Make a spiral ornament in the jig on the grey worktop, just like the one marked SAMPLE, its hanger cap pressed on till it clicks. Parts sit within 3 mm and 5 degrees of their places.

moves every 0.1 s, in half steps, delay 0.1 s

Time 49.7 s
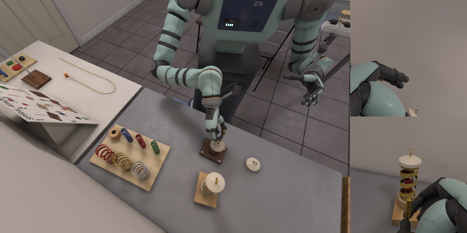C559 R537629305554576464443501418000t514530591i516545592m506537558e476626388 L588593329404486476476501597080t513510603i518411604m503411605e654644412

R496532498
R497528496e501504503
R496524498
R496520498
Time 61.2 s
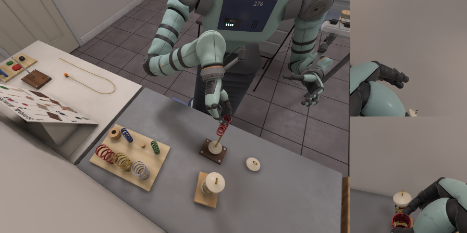C559 R535598307555573460443499418011t513523604i513556605m505537555e473612376 L588593329404486476476501597080t513510603i518411604m503411605e654644412

R497504496
hold
R497508496
R496530498t500507498i501492498m500501499
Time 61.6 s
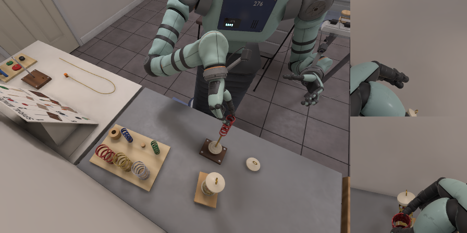C559 R535598306555573460443499418011t513523604i513556605m505537555e473612376 L588593329404486476476501597080t513510603i518411604m503411605e654644412

R495556497
R496574495
R496584495
R497584496
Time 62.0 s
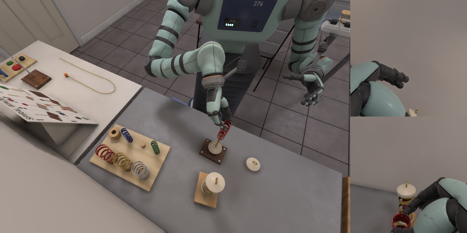C559 R535608306555573460443499418011t513522604i513556605m505537554e472617381 L588593329404486476476501597080t513510603i518411604m503411605e654644412

R499578497e499524522
R498566499
R496550498
R496528498502500501500
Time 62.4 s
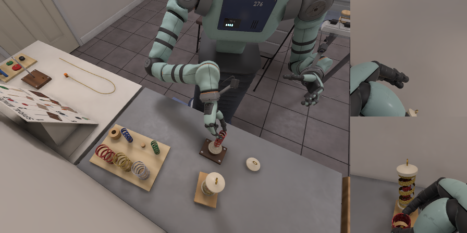C559 R535626306555573460443499418011t513522604i513556605m505537554e471624388 L588593329404486476476501597080t513510603i518411604m503411605e654644412

hold
hold
hold
hold
R499510497
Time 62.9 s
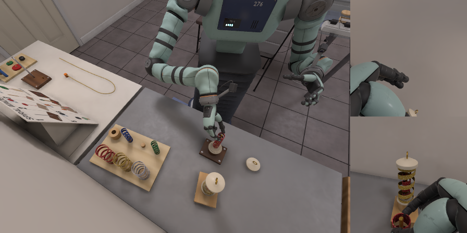C559 R535627306555574461443499418011t513522604i513556605m505537554e471624388 L588593329404486476476501597080t513510603i518411604m503411605e654644412

R499518497498500499500
R496520498
R496518498
hold
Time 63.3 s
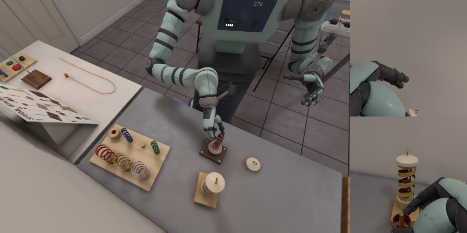C559 R535630306555573460443498418011t513522604i513556605m505537554e471625389 L588593329404486476476501597080t513510603i518411604m503411605e654644412

hold
hold
Rt500504499i500496499
Rt499500500i500499500
Rt500499500i500501500
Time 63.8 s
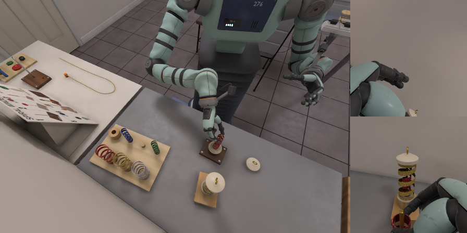C559 R535631306555573460443498418012t513522604i513556605m505537554e471625390 L588593329404486476476501597080t513510603i518411604m503411605e654644412

Rt500498500i500502500
Rt500498500i500503500
Rt500497500i500503500
Rt500497500i500504500m500500502
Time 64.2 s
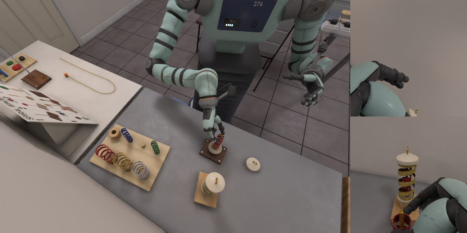C559 R535631306555573460443498418016t512520604i513559605m505537554e471625390 L588593329404486476476501597080t513510603i518411604m503411605e654644412

Rm500499505
Rt500498500m500500505
Rm500500505
R489498503t500498500i500501500m500500504
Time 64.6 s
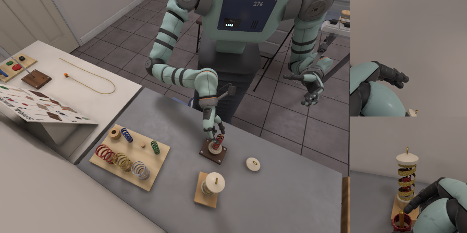C559 R535631306555573460443498418020t512517604i513562605m505537559e471625390 L588593329404486476476501597080t513510603i518411604m503411605e654644412

R474484515i500501500
R452472522500502500500t500495500i500505500
R430470521500504500500t501490500i500510500m500500501e453482525
R416482514500508500500t501488500i500512500
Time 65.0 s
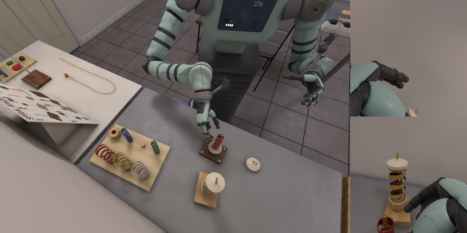C559 R526625311554573459442498419026t512513604i513567606m505537562e463623394 L588593329404486476476501597080t513510603i518411604m503411605e654644412

R407496500499516497500
R403508491499522497500t500495500i500504500
R400512487500522500500
R400512487500522500500e469488529
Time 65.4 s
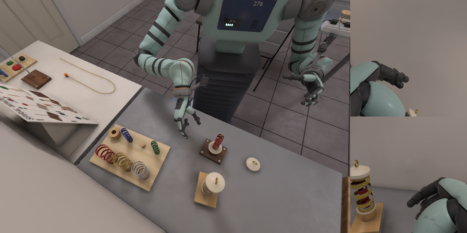C559 R505624310549572451431498428039t513504604i513575606m505537562e455621403 L588593329404486476476501597080t513510603i518411604m503411605e654644412

R400512487499522497500e471486528
R400512487499520497500e477488526
R400512487500520500500e481488524
R400512487500522500500e482488520
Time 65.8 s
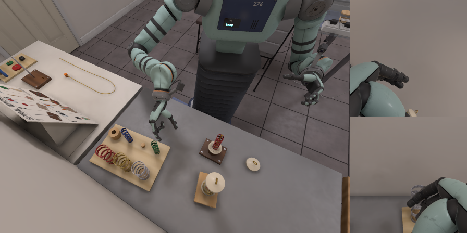C559 R483626308542572444421499439040t513503604i513575606m505537562e448617409 L588593329404486476476501597080t513510603i518411604m503411605e654644412

R400512487498522499500e483488518
R403512487498520499500
R401512486498520499500
R400512487500522500500
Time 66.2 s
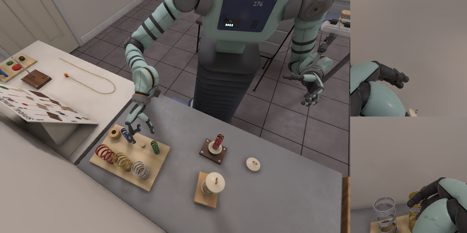C559 R464627306535571438413499450040t513503604i513575606m505537562e446615412 L588593329404486476476501597080t513510603i518411604m503411605e654644412

R405512487500522500500
R418510488498518499500
R437508491498514499500e493488501
R460506494500510500500
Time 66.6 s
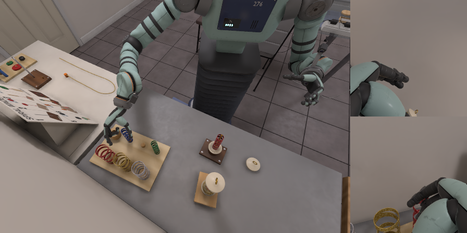C559 R445629304526570433407500463040t513504604i513575606m505537562e444614413 L588593329404486476476501597080t513510603i518411604m503411605e654644412

R481506497
hold
R497504496
hold
R499512486
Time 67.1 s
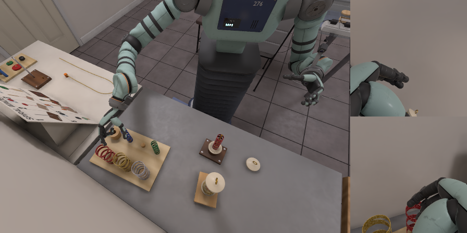C559 R441629303524570433406500466040t513503604i513575606m505537562e443612413 L588593329404486476476501597080t513510603i518411604m503411605e654644412

R504528463
R506538451501498498500
R506540451
R507538458
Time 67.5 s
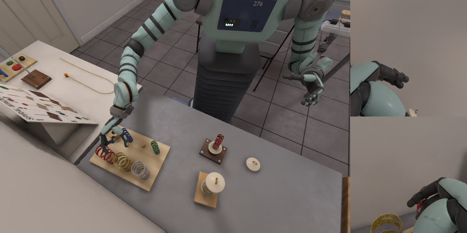C559 R442634296525570433406500465040t513504604i513575606m505537562e447614407 L588593329404486476476501597080t513510603i518411604m503411605e654644412

R506536467
R504528480
R500514491
hold
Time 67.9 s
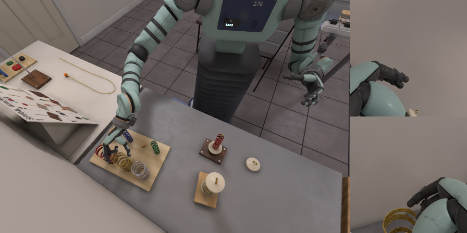C559 R444640290525570433406500465040t513504604i513575606m505537562e451616401 L588593329404486476476501597080t513510603i518411604m503411605e654644412

R497506496
R497506496
R497506496
R496508495
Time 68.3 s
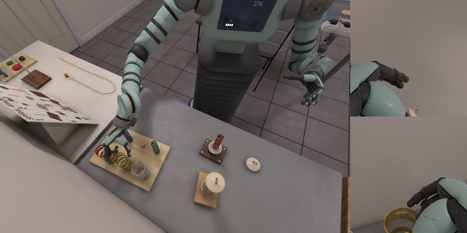C559 R444640290525570433406500465040t513504604i513575606m505537562e452616401 L588593329404486476476501597080t513510603i518411604m503411605e654644412

R495508497t500506500i500496500
hold
Rt500506500
R497506496t500504500i500496500
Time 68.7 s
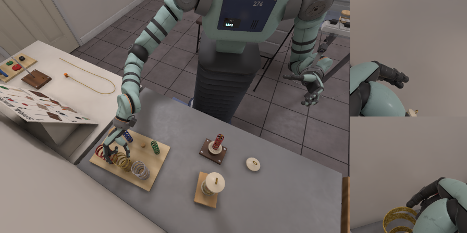C559 R444641290525570433406500465034t513508604i513572606m505537562e452616401 L588593329404486476476501597080t513510603i518411604m503411605e654644412

Rt500504500i500496500
Rt500504500i500496500
Rt500499500i500499500
Rt500502500i500497500
Rt500506500i500494500m500500497
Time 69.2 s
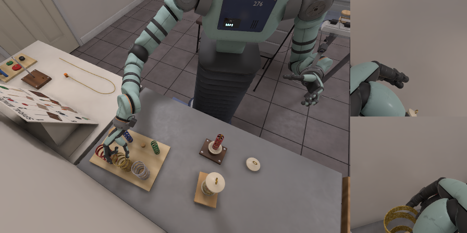C559 R444641290525570433406500465030t513510604i513569606m505537562e452616401 L588593329404486476476501597080t513510603i518411604m503411605e654644412

hold
Rt501508499i501493499
Rm500500497
Rt500507499i501493499
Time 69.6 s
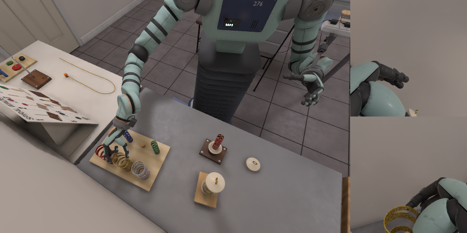C559 R444641290525570433406500465028t513512604i513568605m505537559e452616401 L588593329404486476476501597080t513510603i518411604m503411605e654644412

Rm500500497
Rm500500497
R497490496
R497466496
R496440498
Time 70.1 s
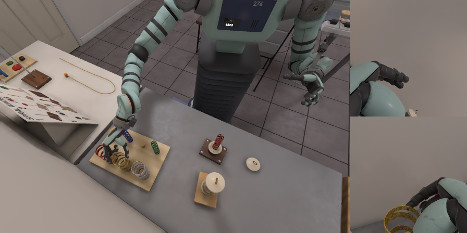C559 R444640290525570433406500465028t512512604i513568605m505537555e451616400 L588593329404486476476501597080t513510603i518411604m503411605e654644412

R498418499e480466496
R505408498e480462491
R514406499502500501500e485466485
R529412502e493472483
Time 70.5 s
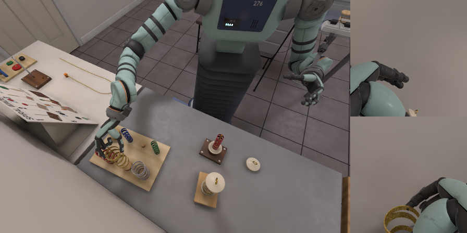C559 R444622290525570433406500466028t512512604i513568605m505537555e448609399 L588593329404486476476501597080t513510603i518411604m503411605e654643412

R547420505500496500500
R565434510501488498500
R579454513503480499500
R588472513503476499500
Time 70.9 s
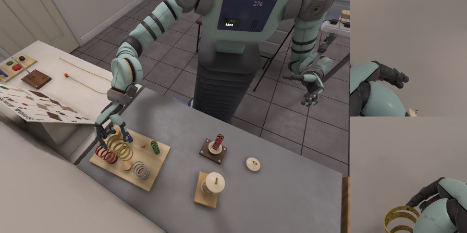C559 R455603292527570434407500462028t512512604i513568605m505537555e447604395 L588593329404486476476501597080t513510603i518411604m503411605e654643412

R594486512501476498500
R597494513501478498500
R596498515501480498500e516502479
R596498515501480498500
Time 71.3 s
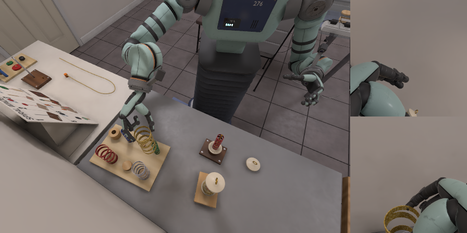C559 R476598296537571440415500447028t512512604i513568605m505537555e450605392 L588593329404486476476501597080t513510603i518411604m503411605e654644412

R599498514501480498500
R599498514501480498500
R597496513501480498500t501507500m500501499
R594498514502478501500
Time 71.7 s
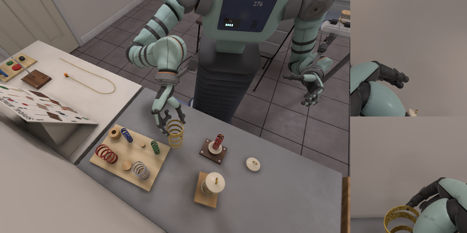C559 R498597300546571446423501436028t512512604i513568605m505537555e455606387 L588593329404486476476501597080t513510603i518411604m503411605e654644412

R594500514502476501500
R594502514501478498500
R593504513501480498500
R580506511501484498500
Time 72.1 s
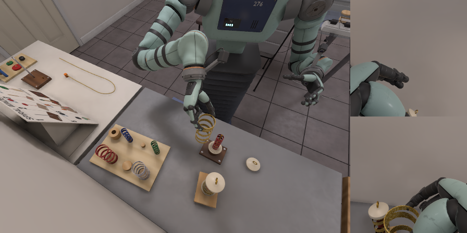C559 R523596304554571456436501423028t513512605i513568605m505538554e465607378 L588593329404486476476501597080t513510603i518411604m503411605e654644412

R559508509501488498500
R536506505501490498500
hold
R499504497
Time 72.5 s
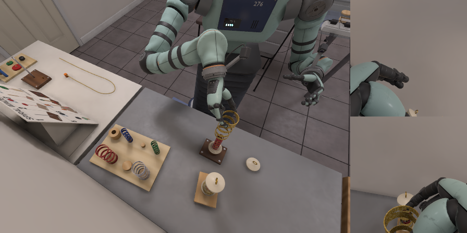C559 R535596306558571461443502418028t513512605i513568605m505538554e469608376 L588593329404486476476501597080t513510603i518411604m503411605e654644412

R497504496500500500500
hold
R496520498
R495546497
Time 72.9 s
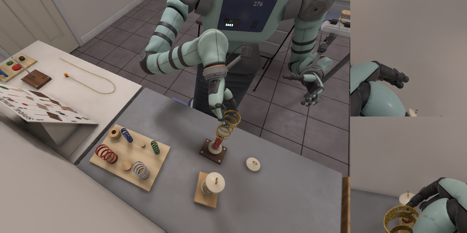C559 R536596306558571461443501418028t513512605i513568605m505538554e470608375 L588593329404486476476501597080t513510603i518411604m503411605e654644412

R495570497e499528520
R496584495e499534527
R496590495e502538530
R496588498e503536529
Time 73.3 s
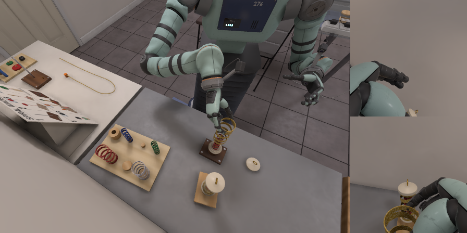C559 R535612306558571461443502418028t513512605i513568605m505538554e468616383 L588593329404486476476501597080t513510603i518411604m503411605e654644412

R496576498e506530523
R496560498e507522517
R496540498
R496520498
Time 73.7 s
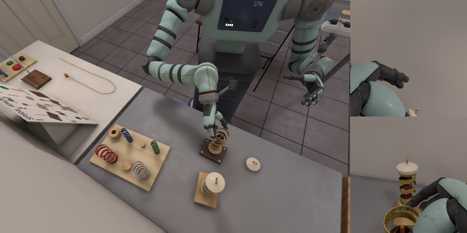C559 R535625306558571461443502418028t513512605i513568605m505538554e468620387 L588593329404486476476501597080t513510603i518411604m503411605e654644412

hold
hold
hold
R498508499
R498516499499500502500
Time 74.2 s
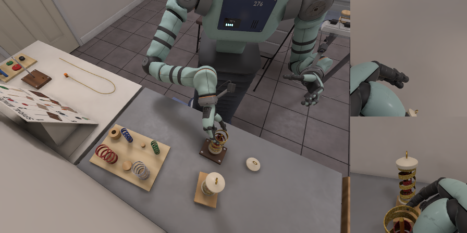C559 R535627306558571461443501418028t513512605i513568605m505538554e468621388 L588593329404486476476501597080t513510603i518411604m503411605e654644412

R499518497
R499516497
R496512498
hold
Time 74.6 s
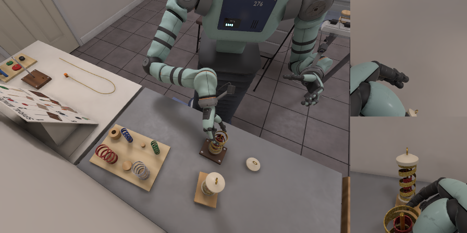C559 R535630306558572460443501418028t513512605i513568605m505538554e468622389 L588593329404486476476501597080t513510603i518411604m503411605e654644412

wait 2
Rt501504500i500497500
Rt499500500i499500500
Rt500499500i500501500
Rt500498500i500502500
Rt500498500i500502500
R499504497t500497500i500503500
Rt500495500i500504500m500499503
Rm500499506
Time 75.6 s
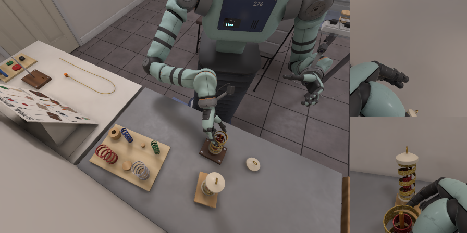C559 R535630306558572460443501418032t513509605i513571605m505538554e468622389 L588593329404486476476501597080t513510603i518411604m503411605e654644412

Rm500499506
Rm500500505
Rm500500503
Rm500500502
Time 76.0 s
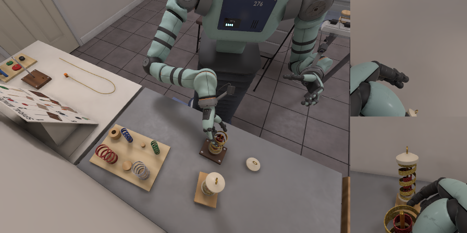C559 R535630306558571460443501418038t513505605i513574605m505537562e468622389 L588593329404486476476501597080t513510603i518411604m503411605e654644412

hold
Rt499500500
hold
Lm500501500
Li498500500m500513500
Li497500500m500540488
Li496500500m501547471
Li497500500m502537460
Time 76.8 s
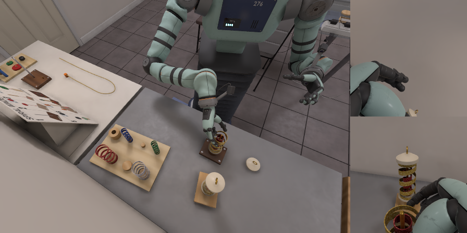C559 R535630306558571460443501418038t513505605i513574605m505536562e468622389 L588593329404486476476501597074t513510603i516411604m503437601e654644412

Li498500500m502517468
hold
hold
Lm500500498
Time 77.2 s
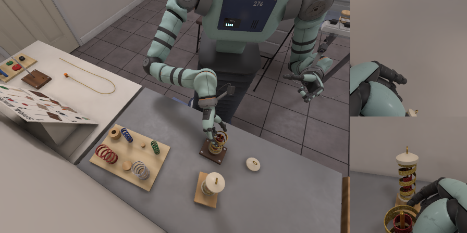C559 R535630306558571460443501418038t513505605i513574605m505536562e468622389 L588593329404486476476501597061t513511603i513411604m505463564e654644412

R489496503 L498512492503500495500t500496501i500505501
R472482514 L498530483505498487500
R451468519 L496550473507494479500t500496501
R432460520e451472519 L496566466511494472500t500496501i500503501
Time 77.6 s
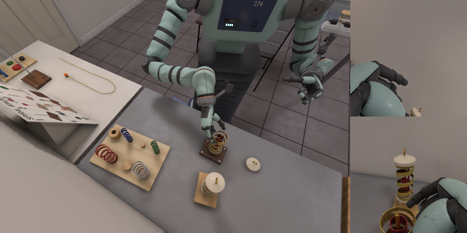C559 R532627308558571460443501418038t512505605i513574605m505537562e463621391 L588598327404493475474500597055t513507604i513416605m505463562e655643411

R419458511e442462523 L495574459513492468500t500490502i500510502m500500499
R411462497499500497500e444458524 L496576457513492466500t500497500i500503500m500501500
R406468488 L498578458513492466500t500496501i500504501
R408470485 L498578458513492466500t500485501i500514501m500500498
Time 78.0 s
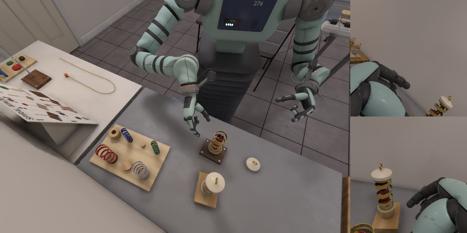C559 R516618310558571460443500418038t512505605i513574605m505537562e453614396 L588612319406514470470499595045t513501606i513423606m505463562e655643408

R419472486 L496578457513492466500t500501499i500498499m500499500
R438480489498500499500 L496576457513492466500t500496500i500504500
R462490491 L495576459513492466500t501488500i501512499m500500498
R482498495 L497578460513492466500t500505499i500495499m500500501
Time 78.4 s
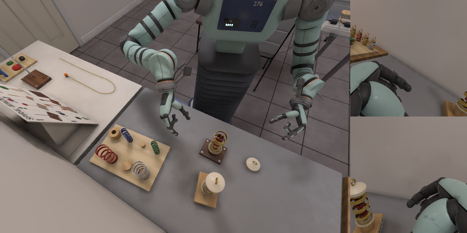C559 R499611308559570459443500418038t512505605i513574605m505537562e444606402 L587632309416543468464498593039t513496606i513426606m505463562e651643400

L495576459513492466500
L495574459513494466500
L497566464512494470500
L496552473508494477500
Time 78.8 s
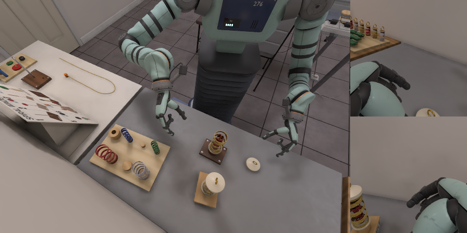C559 R498611308559570459443500418038t512505605i513574605m505537562e444606403 L587647301429563469459499591044t513499605i513422606m505463562e646643395

L496532482505496487500
L498514492
hold
hold
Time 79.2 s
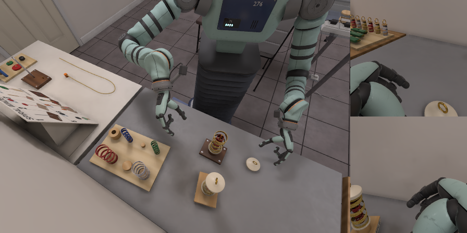C559 R498611308559570459443500418038t512505605i513574605m505537562e444606403 L587654298437571470457500590047t513502605i513421605m505463563e643643392

hold
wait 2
L496506495
hold
hold
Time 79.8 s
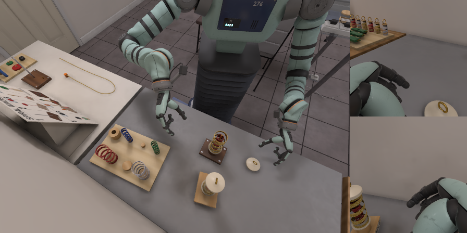C559 R498611308559570459443500418038t512505605i513574605m505537562e444606403 L587654297437571470457500590047t513502605i513421605m505463563e642643391

hold
L485514490501500498500e503498495
L471528482
L466534479
L466536479
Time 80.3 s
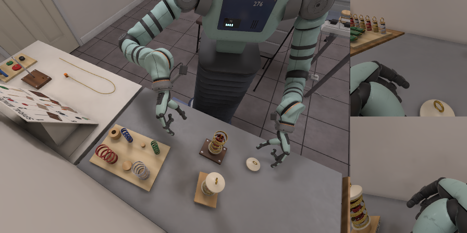C559 R498611308559570459443500418038t512505605i513574605m505537562e444606403 L583658295437572470457500590047t513502605i513420605m505463563e639643389

L471534482
L480530487
L482528491
L484526492
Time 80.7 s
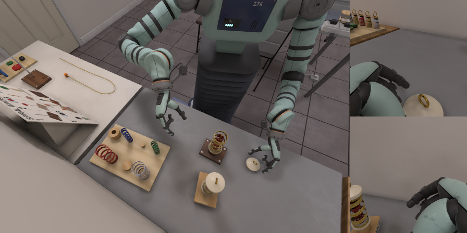C559 R498611308559570459443500418038t512505605i513574605m505537562e444606403 L578664292437572470457500590047t513502605i513420605m505463563e635643387

L489518494
hold
hold
hold
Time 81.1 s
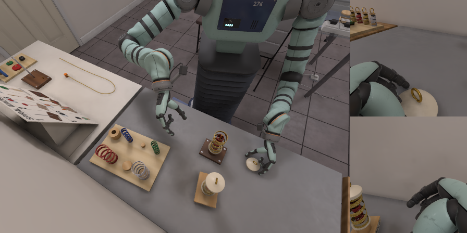C559 R498611308559570459443500418038t512505605i513574605m505537562e444606403 L576667291437572470457500590047t513502605i513421605m505463563e633643387

Lt500495500i500505500
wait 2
Lt500496500i500505500
Lt500496500i500505500
Lt500496500i500505500
